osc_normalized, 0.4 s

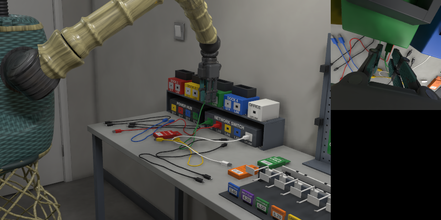R 824 -175 958, -1 0 -100, -2 -100 0, 27. Base. Camera -367 -1544 1413, 56 79 -27, 82 -58 0

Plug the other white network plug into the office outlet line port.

[-0.013, 0.000, 0.027, 0.000, 0.000, 0.000, 0.50, 0.000, 0.000, 0.000]
